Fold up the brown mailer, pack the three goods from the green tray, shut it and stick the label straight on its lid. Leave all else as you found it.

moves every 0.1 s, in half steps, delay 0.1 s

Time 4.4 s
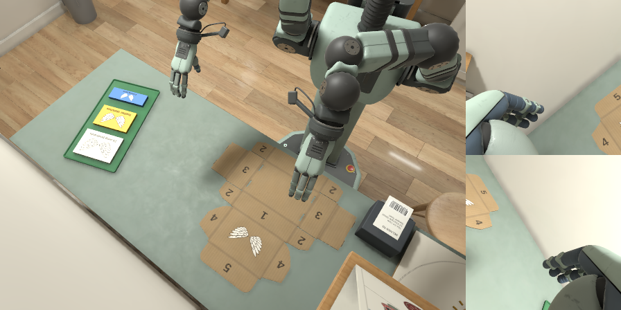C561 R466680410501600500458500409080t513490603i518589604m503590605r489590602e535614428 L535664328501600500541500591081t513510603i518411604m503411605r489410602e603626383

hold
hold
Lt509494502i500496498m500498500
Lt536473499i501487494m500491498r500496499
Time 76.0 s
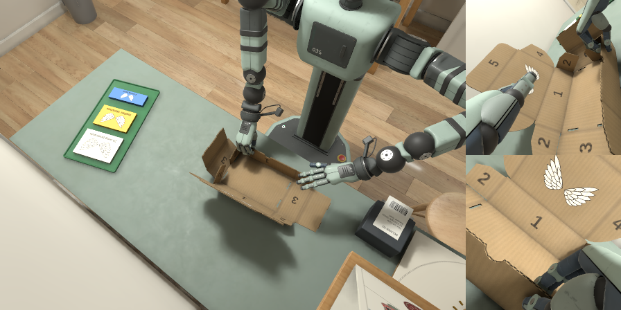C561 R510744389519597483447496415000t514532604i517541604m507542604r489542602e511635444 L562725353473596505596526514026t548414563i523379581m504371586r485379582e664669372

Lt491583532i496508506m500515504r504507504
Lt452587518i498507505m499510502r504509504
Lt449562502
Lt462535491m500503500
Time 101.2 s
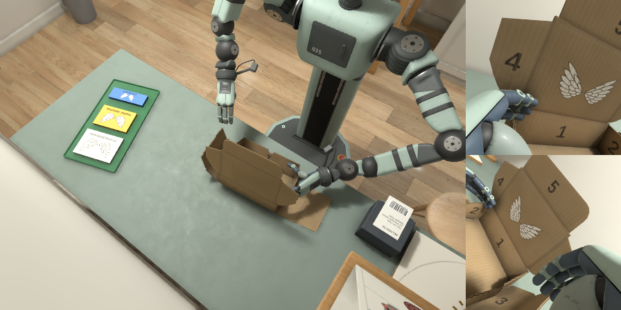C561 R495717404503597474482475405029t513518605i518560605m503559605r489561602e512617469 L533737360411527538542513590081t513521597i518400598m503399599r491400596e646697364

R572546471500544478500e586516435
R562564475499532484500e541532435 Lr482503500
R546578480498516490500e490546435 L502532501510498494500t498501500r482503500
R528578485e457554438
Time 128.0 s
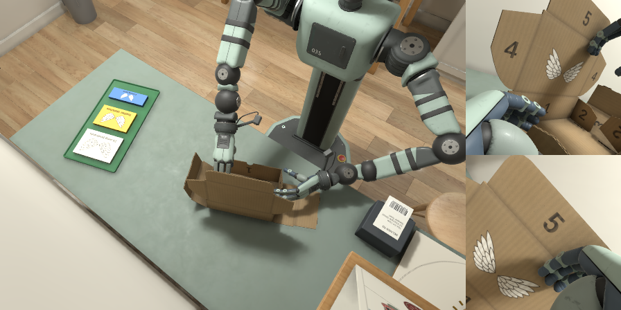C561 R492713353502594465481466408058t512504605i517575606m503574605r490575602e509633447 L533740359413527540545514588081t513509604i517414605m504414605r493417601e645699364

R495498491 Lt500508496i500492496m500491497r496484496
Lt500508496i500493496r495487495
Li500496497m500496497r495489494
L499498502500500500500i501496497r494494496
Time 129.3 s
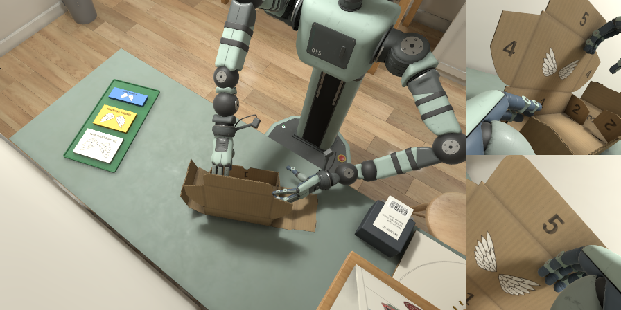C561 R491713353502594465481466408058t512504605i517575606m503575605r490575602e509634445 L533740359413527540545514588081t513518599i517407602m504403601r488400596e646698364

R467492593 Li500497497r499503502
R445496593498492504500 Li500497497
R431504575493476510500 Li500497497r500501501
R432514551488462514500 Lr501499500
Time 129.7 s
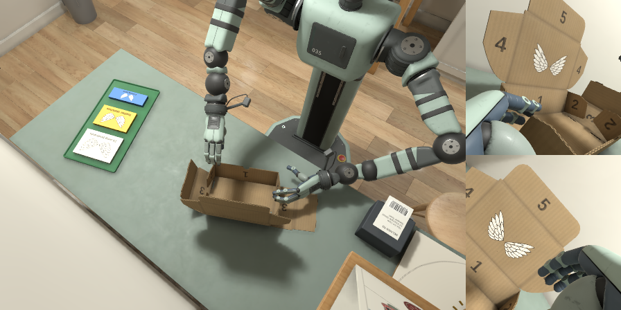C561 R484712371502593464486464408058t512504605i517575606m503575605r490575602e504628456 L534740360413528540545513588081t513518599i517407602m504403601r488404599e646699364

R438520530485452517500 Lr502499499
R447522516484448519500
R451522514483448521500
R453522515483446521500
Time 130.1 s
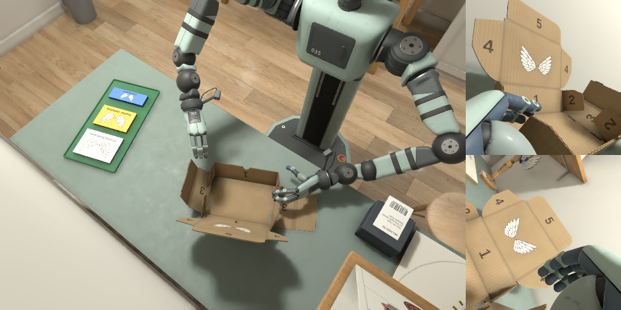C561 R471717376504589455524455414058t512504605i517575606m503575605r490575602e488638462 L533740360413528540545513588081t513518599i517407602m504403601r490403598e645699364

R453522515483448521500
R455520514484452519500
R463516511487460513500e456610507
R471512508488468510500e467610508
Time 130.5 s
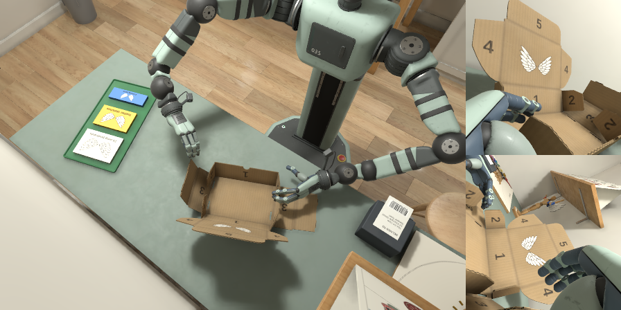C561 R461722379509585447559453435058t512504605i517575606m503575605r490575602e476658462 L533740360413528540545513588081t513518599i517407602m504403601r490403598e646698364

R474510507490472511500e479612505
R479510507492474512500e494614499
R476508508493478510500e503598495
R476510508493480510500
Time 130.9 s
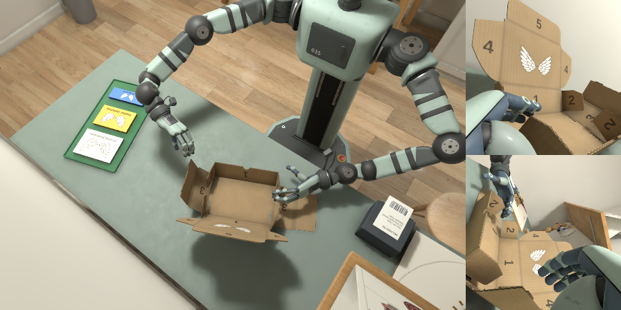C561 R455724380514582445575455452058t512504605i517575606m503575605r490575602e471681464 L533740360413528540545513588081t513518599i517407602m504403601r490403598e646698364

R479506510492480507500
R484506510492480507500
R492502507494484504500
hold
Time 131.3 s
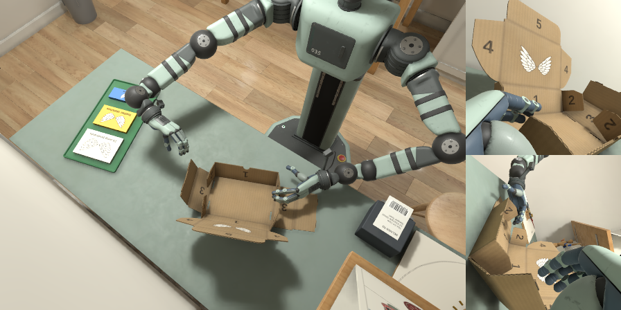C561 R450726382517580443584457465058t512504605i517575606m503575605r490575602e473692461 L533740360413528540545513588081t513518599i517407602m504403601r490403598e646698364

hold
hold
hold
R505496503
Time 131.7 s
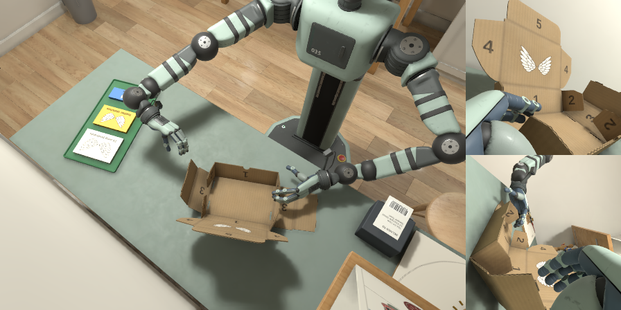C561 R450726382518580443584457467058t512504605i517575606m503575605r490575602e474693459 L533740360413527540545513588081t513518599i517407602m504403601r490403598e646698364

R507496504
hold
hold
R509492504506508501500t500499500m500499500 L502492501t500499501i501496498m500501501r500501501
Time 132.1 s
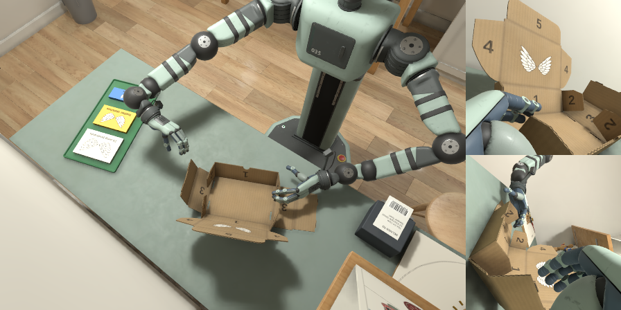C561 R450726382518580443584457467058t512504605i517575606m503575605r490575602e474693460 L533740360413527540545513588081t513518599i517407602m504403601r490403598e646698364

R514486507513516502500t500503500i500497500m500496500r500496500 L504484502t500502499i501494496m500497499r500497499
R518484509514518498500t500507500i500493500m500492500r500493500e491476509 L504478502t501505497i501489493m500494496r500494496
R520484510513518497500t500510500i500490500m500490500r500490500e501486494 L503478504t501507495i500492494m500492494r500492495
R521484506513518497500t500510500i500489500m500489500r500489500e505480489 L502480501t498506496i500493494
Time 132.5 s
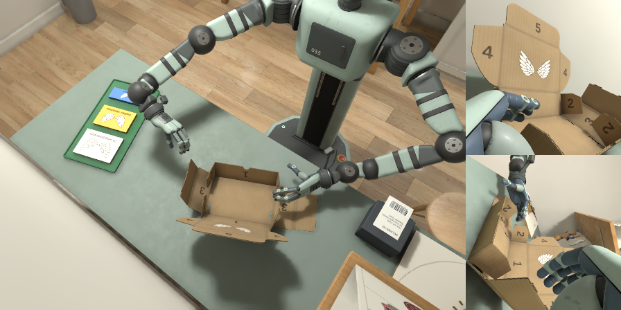C561 R452724383513584448580460455049t513508605i517570606m503569605r490570602e472689462 L534737360413528540545513588081t513521598i518401600m504399599r490399596e647697364

R522488504513514497500t500509500i500495500m500495500r500495500e502466487 L503482499t499503497i500495495m500497498
R521490506511512496500t500503500i500495500m500496500r500495500e504450488 L502484501
R522490509511510496500t500503500m500498500e510434485 L502486501i500498498
R515488510510510498500t500506499i500495499m500497500e513424487 L502486501
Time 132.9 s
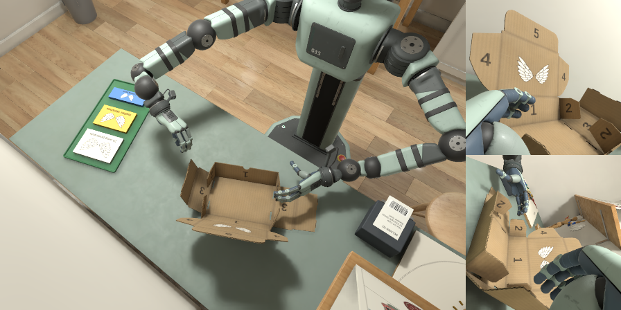C561 R456722383510588454573462444032t513517605i517562606m503561605r490561602e473681459 L534734360413528540545513588081t512526594i518396595m504395596r490395593e648695364

R511488510510512498500t500501500i500499500m500499500e520428487 L502486501
R508490511509514500500t500501500e523436485 L501486503
R510492507509514500500e524450483 L501488503
R515490505510514498500 L500484500
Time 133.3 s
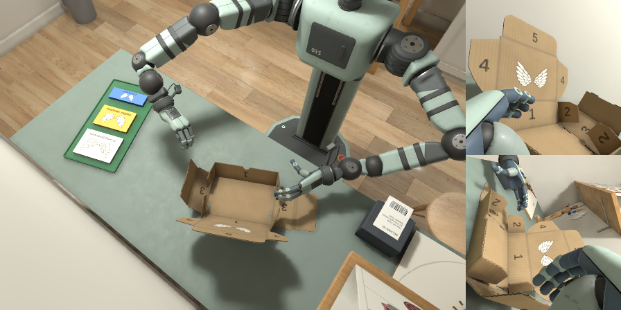C561 R458719385507591459567466434028t513519605i517560606m503560605r490560602e477665456 L534731360413528540545513588081t512526594i518396595m504395596r490395593e649693364

R530488502516528490500 L491462491503502499500
R544488497521542484500e557410488 L482446487506504496500
R557494493523548480500e563416491 L489458490
R563502491520550477500
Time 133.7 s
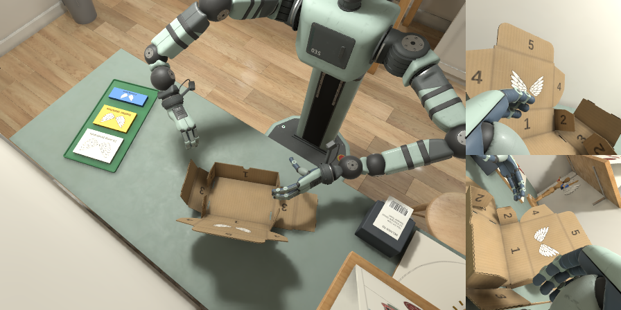C561 R464717384507595469546469417028t512519605i517560606m503560605r490560602e486649453 L531723358414528543547510588081t512526594i518396595m504395596r490395593e649689364

R560506487516552477500
R559504485516552477500 L499500502
R560504483517552475500
R558510486516548477500
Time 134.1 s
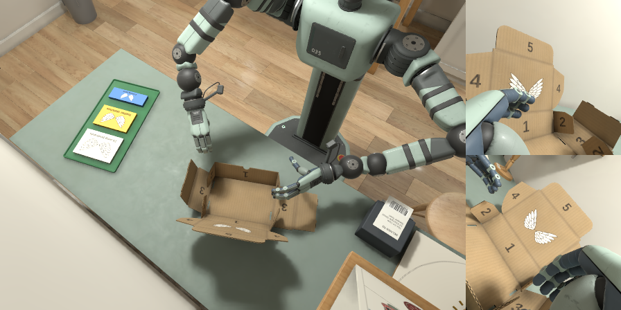C561 R478718380514596477506476403028t512519605i517560606m503560605r490560602e501636450 L531722357414528543547510588081t512526594i518396595m504395596r490395593e649688364

R554534491511536483500
R547560494508524488500
R539576497504512493500
R530576497
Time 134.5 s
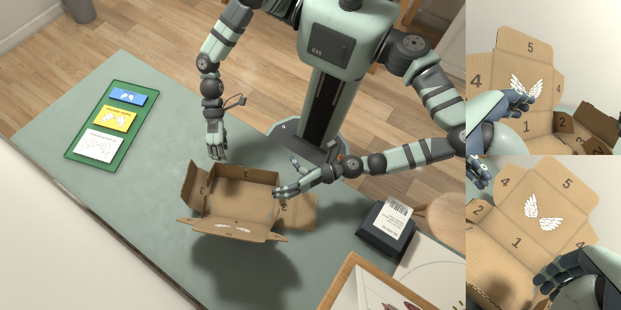C561 R489727378521596480480484403028t512519605i517560606m503560605r490560602e512634445 L532722357414528543547510588081t512526594i518396595m504395596r490395593e649688364

R515562496
R508548493
R502538492
R498532490
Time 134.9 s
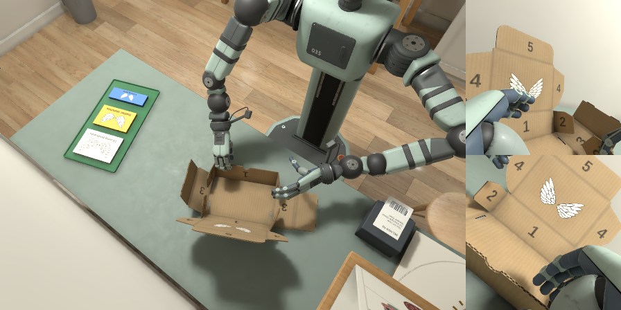C561 R492740376521596480479484403028t512519605i517560606m503560605r490560602e510642439 L531722357414528543547510588081t512526594i518396595m504395596r490395593e649688364

R498518495
hold
hold
hold
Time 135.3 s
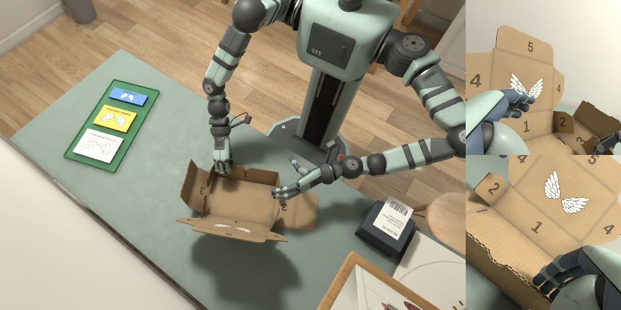C561 R492744374521596480480484403028t512519605i517560606m503560605r490560602e509646437 L531722357414528543547510588081t512526594i518396595m504395596r490395593e649688364

hold
hold
R496500503
R495500502 L500498504
R496500503
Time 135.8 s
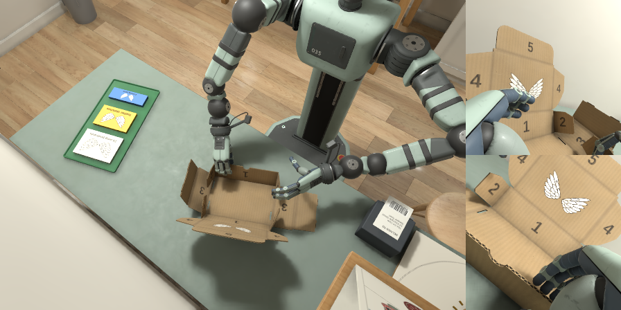C561 R492744374521596480480484403028t512519605i517560606m503560605r490560602e509646437 L531722357414528543547510588081t512526594i518396595m504395596r490395593e649688364

hold
hold
Rt500503500i500497500m500497500r500497500
Rt500505500i500494500m500495500r500494500
Rt500505500i500494500m500495500
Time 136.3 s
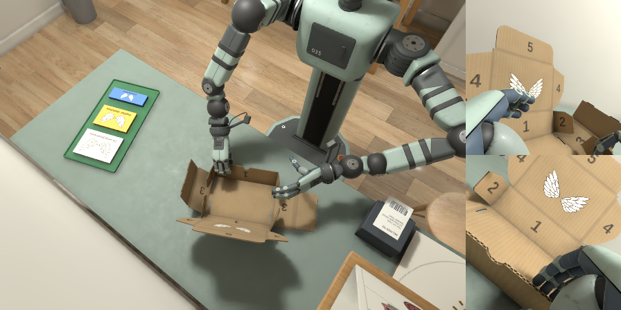C561 R491744375521596480480484403025t513520605i517559606m503558605r490558602e508646437 L531722358414528543547510588081t512526594i518396595m504395596r490395593e649688364

Rt500505500i500494500m500495500r500494500
Rt500505500i500494500m500495500r500494500
Rt500505500i500494500m500495500r500494500
Rt500505500i500493500m500495500r500494500
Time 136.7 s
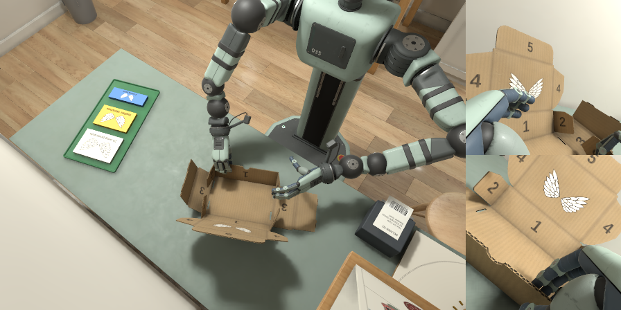C561 R491744375521596480480484403012t513527605i517551606m503552605r490551603e508646437 L531722358414528543547510588081t512526594i518396595m504395596r490395593e649688364

Rt500505500i500493500m500495500r500494500
Rt500505500i500493500m500495500r500494499
Rt500505500m500494500
Rt500504499i500496499m500499500r500498499
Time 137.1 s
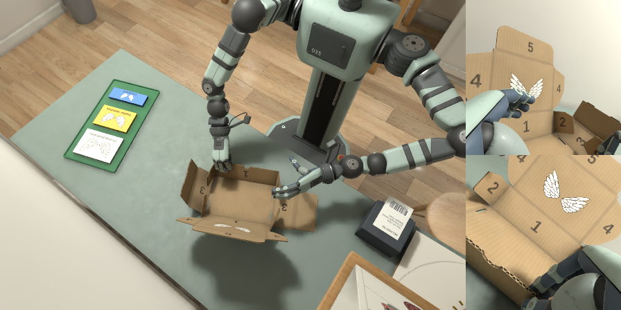C561 R491744374521596480480484403002t513531605i518544606m503546606r490545603e508646437 L531722358414528543547510588081t512526594i518396595m504395596r490395593e649688364

Rt502519492i499489496m500497497r500497499
Rt504532483i498482491m500493495r501495498
Rt506536477i498477488m501490494r501494497
Rm501491495r501494497
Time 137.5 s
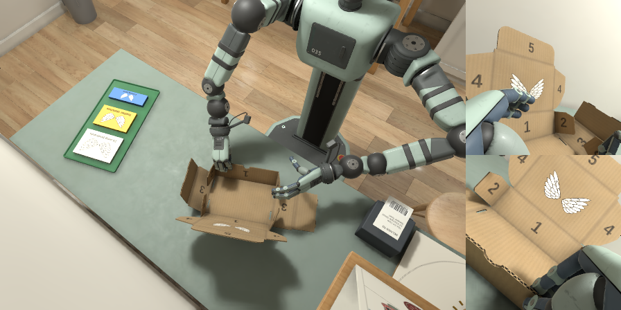C561 R491744374521596480480484403000t513533604i518543606m503544604r489544602e508646437 L531722358414528543547510588081t512526594i518396595m504395596r490395593e649688364

Rt505536477i497477487m501490495
Rt505535478i497476487
hold
hold
hold
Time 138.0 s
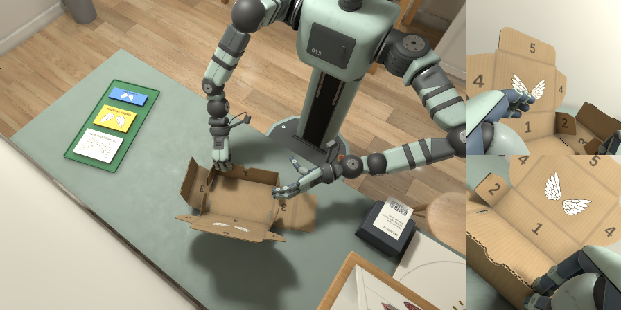C561 R491744374521596480480484403000t513533604i518543606m506543604r489544602e508646437 L531722358414528543547510588081t512526594i518396595m504395596r490395593e649688364

R516500521500508500500
R535500537500518500500
R545500545500522500500e527468509
R545500545500522500500e512468517
